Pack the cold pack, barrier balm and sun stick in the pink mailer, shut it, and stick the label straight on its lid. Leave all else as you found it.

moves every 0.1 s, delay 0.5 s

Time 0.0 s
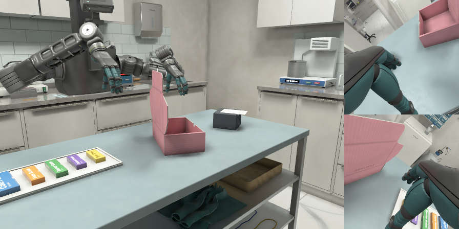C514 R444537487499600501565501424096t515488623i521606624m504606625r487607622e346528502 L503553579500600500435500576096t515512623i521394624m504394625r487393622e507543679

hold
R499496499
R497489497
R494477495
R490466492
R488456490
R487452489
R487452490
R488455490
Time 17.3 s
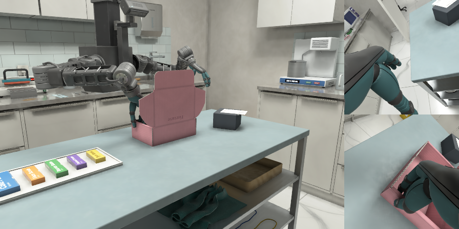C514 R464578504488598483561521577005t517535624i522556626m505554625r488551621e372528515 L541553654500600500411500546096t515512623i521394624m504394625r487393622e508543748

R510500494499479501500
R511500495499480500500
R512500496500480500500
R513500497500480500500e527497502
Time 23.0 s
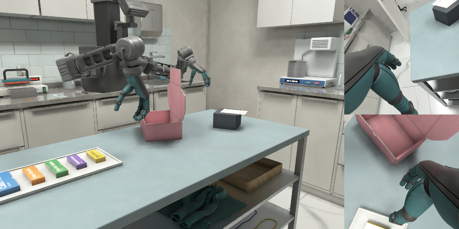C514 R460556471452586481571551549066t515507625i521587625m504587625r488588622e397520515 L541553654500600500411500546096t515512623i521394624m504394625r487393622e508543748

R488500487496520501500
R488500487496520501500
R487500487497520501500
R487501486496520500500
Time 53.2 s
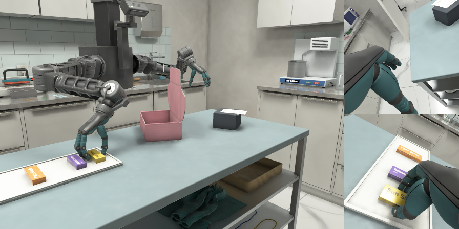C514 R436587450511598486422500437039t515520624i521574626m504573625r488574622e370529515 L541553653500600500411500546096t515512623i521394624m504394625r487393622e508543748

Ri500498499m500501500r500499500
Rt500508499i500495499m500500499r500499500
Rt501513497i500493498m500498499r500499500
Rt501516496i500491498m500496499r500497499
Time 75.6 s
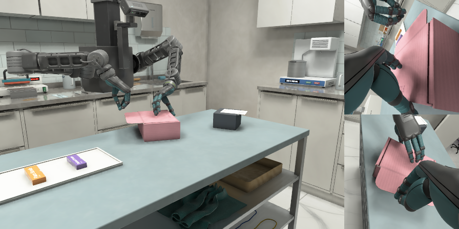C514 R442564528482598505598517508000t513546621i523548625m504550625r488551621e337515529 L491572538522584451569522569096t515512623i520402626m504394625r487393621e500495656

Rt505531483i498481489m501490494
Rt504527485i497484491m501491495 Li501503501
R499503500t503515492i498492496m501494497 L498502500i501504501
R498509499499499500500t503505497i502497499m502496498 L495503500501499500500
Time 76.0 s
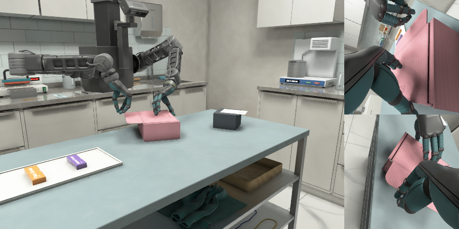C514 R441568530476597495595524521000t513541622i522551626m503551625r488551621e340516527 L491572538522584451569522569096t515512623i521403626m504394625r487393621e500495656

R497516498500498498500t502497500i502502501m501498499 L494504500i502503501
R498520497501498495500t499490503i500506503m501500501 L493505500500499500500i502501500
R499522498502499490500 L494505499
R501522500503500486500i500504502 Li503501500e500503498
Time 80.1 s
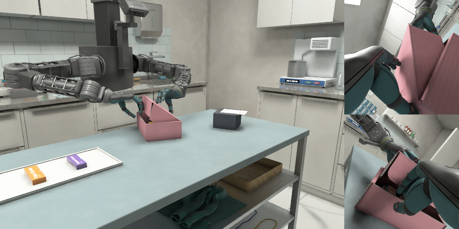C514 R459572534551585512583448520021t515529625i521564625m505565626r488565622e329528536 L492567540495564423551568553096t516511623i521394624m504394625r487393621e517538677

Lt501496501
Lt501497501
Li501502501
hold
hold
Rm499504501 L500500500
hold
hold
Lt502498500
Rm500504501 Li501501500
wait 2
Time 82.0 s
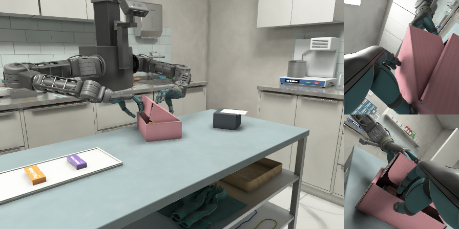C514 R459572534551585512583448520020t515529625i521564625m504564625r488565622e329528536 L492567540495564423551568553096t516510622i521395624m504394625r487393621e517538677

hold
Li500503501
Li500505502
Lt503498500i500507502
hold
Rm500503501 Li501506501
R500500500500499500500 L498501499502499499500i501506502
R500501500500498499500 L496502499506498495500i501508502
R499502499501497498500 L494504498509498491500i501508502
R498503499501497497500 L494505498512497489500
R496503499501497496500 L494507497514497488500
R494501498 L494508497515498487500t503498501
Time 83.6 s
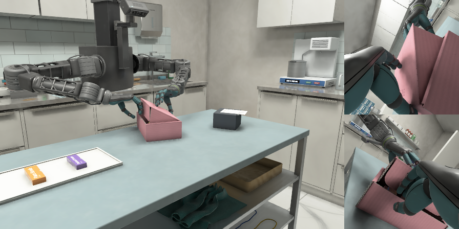C514 R459573534552584515581445522020t515529625i521564625m504563625r488565622e328531537 L491568540504571430556557560096t516509622i520402626m504394625r487393621e517526674

R484488496498500508500m500497499 L497505498507499494500
R484487496498500509500 L497505498507500494500i500506501
R486486496497500510500m500497499 L498505498507500494500
R489483497496500512500 L498505498507500495500
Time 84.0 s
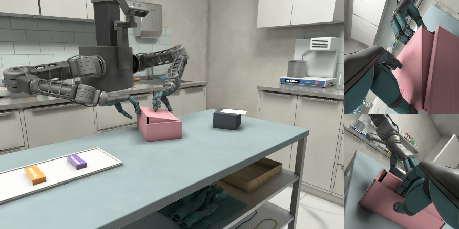C514 R455572532554582516579443523021t515529625i521564625m504566626r488565622e325533540 L489571539516580443562537569096t516510623i521403626m504394625r487393621e510505664

R493482498496499513500 L498506498506499495500i500505501e481488487
R495483499497500512500 L499508498506499495500e483492488
R497488499497500510500 L499509499505499496500
R498494500
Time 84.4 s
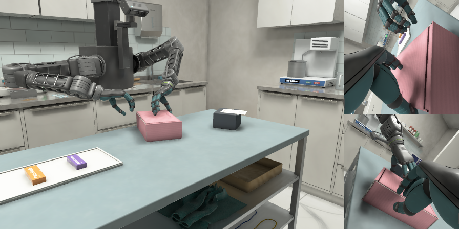C514 R447567530544589513585454524021t515529625i521564625m504565626r488565622e322527544 L489573539525584452565522573095t517509623i521405627m504394625r487393621e500493656

Lt501499500i503506502
hold
Li504506501
Lt500499500
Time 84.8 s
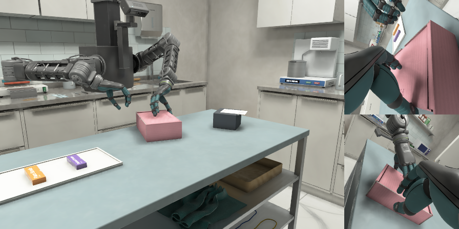C514 R444561529530595509591469527020t515529625i521564625m504564625r488565622e323523542 L489572538529585456566516574095t518509623i519403626m504394625r487393621e496490654

Li505505501
Li505505501
Li506506501
Li506506501
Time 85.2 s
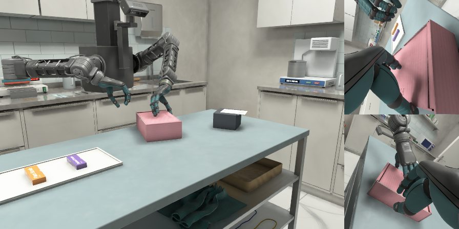C514 R444560529526596507592473527020t515529625i521564625m504564625r488565622e324522541 L489572538529586457565515574095t518508623i518402626m504394625r487393621e495490654

Li506507502
Li505509502
Lt500499500
Lt498502501i505507502
Lt497503501i505507502
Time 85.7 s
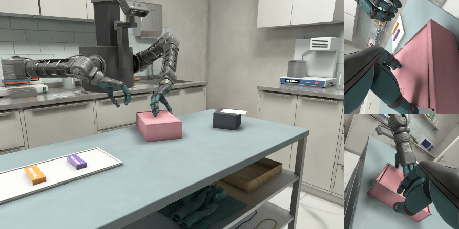C514 R444559529526596507592473527020t515529625i521564625m504564625r488565622e324522541 L489572538529585457565515574095t518508623i519402626m504394625r487393621e495490654

hold
Lt499502499i506506501
Rt500497499i500503500m500503500r500503500 L497509501
R500500496501502502500t500489499i500512500m500512500r500511500 L497504501t500501500i506505501
R502500489501504504500t500489500r500511500 L497496502
R504500477502508507500r500509500 L499484508503501498500e495484506
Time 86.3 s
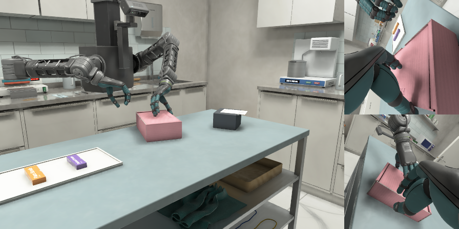C514 R444559529526596507592473527020t515529625i521564625m504564625r488565622e324522541 L489572538529585457565515575096t516510624i520402626m504394625r487393621e495490654

R506500468502511510500i500503500 L503472516501502499500e504480519
R509500460502514512500 L511470529498502501500i498494499e520483536
R511500457502515513500 L515477541497503502500i496489497e531491548
R510500456503515513500 L517484548496503503500i495489497
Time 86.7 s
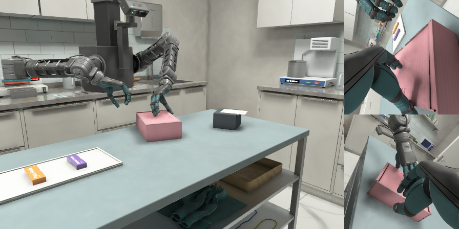C514 R444559529525596507593474526027t515526624i521568625m504568625r488568622e324522541 L489572538530586457565515575096t515512623i521402626m504394625r487393621e495490653

R509500456503515513500 L516485549496503504500
R509500456502515513500 L516485549496504504500
R509500456502515514500 L516485549496504504500
R509500456502515514500 L517486550496503504500
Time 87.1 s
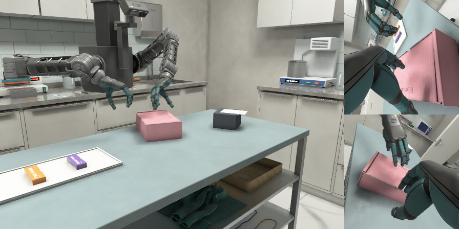C514 R446560514512599507599488509044t515517625i521576625m504576625r488577622e333520532 L491562546529585457567515573096t515512623i525403627m504394625r487393621e501482666

R509500456502515513500 L517486549496503504500
R509501455502515513500 L516486546496503504500
R509501455502515514500 L514487543496503503500
R510500455502515514500 L511490534497503502500
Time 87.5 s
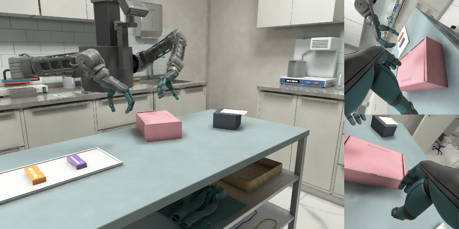C514 R450560496495599511599506488044t515517625i521576625m504576625r488577622e347521523 L497556566523584450569522569096t515512623i521394624m504394625r487393621e512484690

R510500455502515514500 L508494524498502502500
R509500455502514513500e559494495 L505497512e500507512
R508500457501513512500 Le501506506
R507499466500510510500
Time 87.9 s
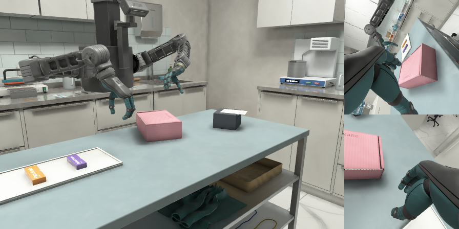C514 R453560478479596518591526468044t515517625i521576625m504576625r488577622e364523516 L504549585516582444571530564096t515512623i521394624m504394625r487393621e516490714

R505500477500507508500 L500500500
R502500488500504504500
R500500495
hold
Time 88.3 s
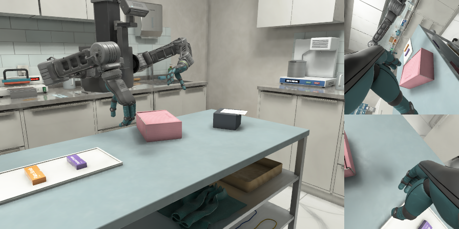C514 R456560463468591527578542454044t515517625i521576625m504576625r488577622e382523514 L506547594513580442571533562096t515512623i521394624m504394625r487393621e516493722

R500500499
L500500500
hold
hold
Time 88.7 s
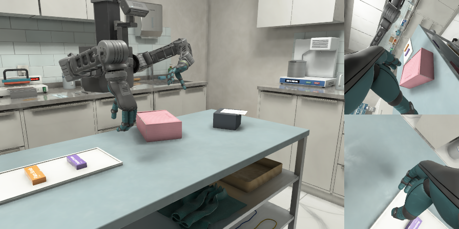C514 R458560453461587532567550446044t515517625i521576625m504576625r488577622e401519516 L507547594513580442571533562096t515512623i521394624m504394625r487393621e516494722

hold
hold
hold
B500501500
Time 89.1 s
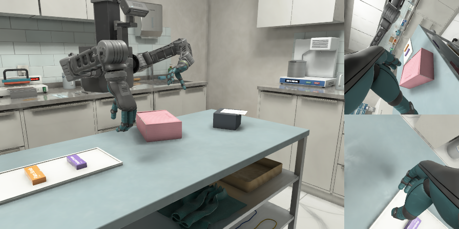C514 R457560452461587532567550445044t515517625i521576625m504576625r488577622e401519516 L506547594513581442571533562096t515512623i521394624m504394625r487393621e516494722

B502506502
B506514504
B510524507
B513533510
B516540513
B519547514
B523553516
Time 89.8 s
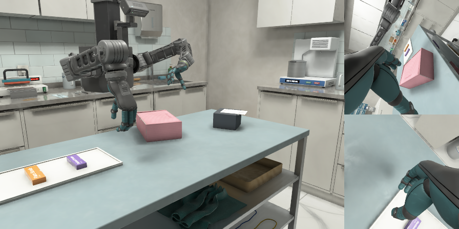C514 R458560453461587531568550446044t515517625i521576625m504576625r488577622e404519517 L507547595513580442571533562096t515512623i521394624m504394625r487393621e518494724

B526558518
B528562519
B530564520
B532566520
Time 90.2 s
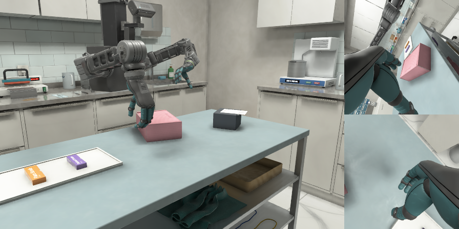C514 R473560463461587530569550447044t515517625i521576625m504576625r488577622e415519525 L518547606515581443570533564096t515512623i521394624m504394625r487393621e525494734

B533566521
B534565521
B535563521
B534560519
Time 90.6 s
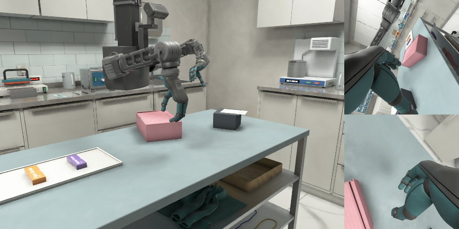C514 R502560482459587528572550451044t515517625i521576625m504576625r488577622e441519541 L540547627518580443566533567096t515512623i521394624m504394625r487393621e540494756

B532556518
B530550516
B528544515
B524538513
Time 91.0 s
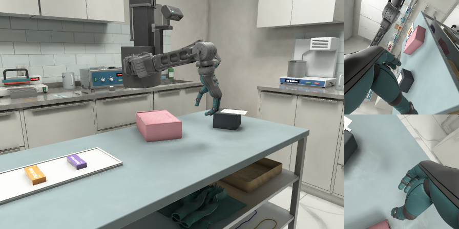C514 R541560510457587526575550456044t515517625i521576625m504576625r488577622e480519567 L569547657522581445562533572096t515512623i521394624m504394625r487393621e563494788

B520531511
B515523508
B510515505
hold
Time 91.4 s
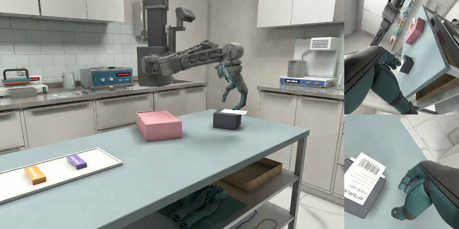C514 R567560529456587524576550459044t515517625i521576625m504576625r488577622e500519580 L589547677524581446558533574096t515512623i521394624m504394625r487393621e574494805

hold
hold
hold
hold
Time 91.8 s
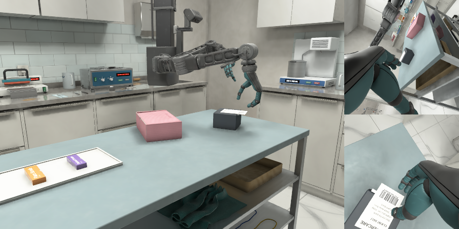C514 R585560542455587522578550462044t515517625i521576625m504576625r488577622e516519592 L602547691526581447556533576096t515512623i521394624m504394625r487393621e583494818

hold
hold
hold
hold
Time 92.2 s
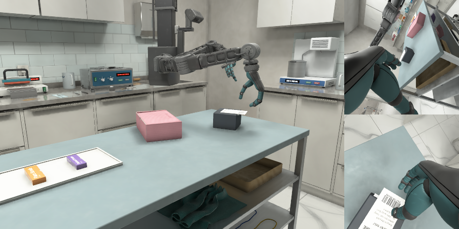C514 R586560543455587522578550462044t515517625i521576625m504576625r488577622e518519593 L603547692526580447556533576096t515512623i521394624m504394625r487393621e584494820

hold
hold
hold
hold
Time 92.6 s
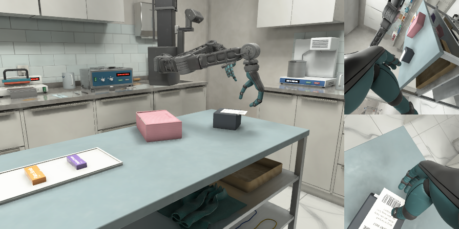C514 R587560543455587522578550462044t515517625i521576625m504576625r488577622e518519593 L603547692526581447556533576096t515512623i521394624m504394625r487393621e584494820

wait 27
R501507499t500505500i500495500m500495500r500495500
R501515499t500507500
R501522499i500495500r500495500
R501525499500499500500t500506500i500495500m500495500r500495500
R499524499t500505500i500495500m500495500r500495500
